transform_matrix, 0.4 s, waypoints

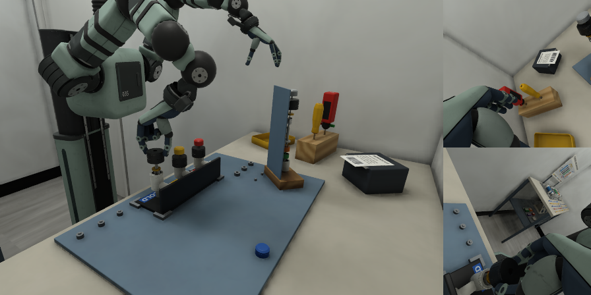R 406 -334 143, 0 0 -100, -100 -5 0, 21, tips 13 16 104, 12 61 105, 5 37 57, -9 35 50. L 571 115 319, 0 0 -100, -100 0 0, 81, tips 13 10 103, 18 -89 104, 3 -89 105, -11 -90 102. Base. Camera 691 -817 352, -25 91 -34, 96 27 2
right matrix: 0.053 -0.999 -0.003 0.406 -0.999 -0.053 -0.004 -0.334 0.004 0.003 -1.000 0.143; gripper: 0.021; thumb: 0.013 0.016 0.104; index: 0.012 0.061 0.105; middle: 0.005 0.037 0.057; ring: -0.009 0.035 0.050
left matrix: 0.001 -1.000 -0.002 0.571 -1.000 -0.001 0.000 0.115 0.000 0.002 -1.000 0.319; gripper: 0.081; thumb: 0.013 0.010 0.103; index: 0.018 -0.089 0.104; middle: 0.003 -0.089 0.105; ring: -0.011 -0.090 0.102
base: 0.000 0.000 0.000

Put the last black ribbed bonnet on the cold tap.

right matrix: 0.052 -0.999 -0.002 0.406 -0.999 -0.052 -0.004 -0.334 0.004 0.002 -1.000 0.126; gripper: 0.006; thumb: 0.013 0.020 0.104; index: 0.013 0.056 0.104; middle: 0.005 0.037 0.056; ring: -0.009 0.034 0.050
left matrix: 0.001 -1.000 -0.002 0.571 -1.000 -0.001 -0.001 0.115 0.001 0.002 -1.000 0.318
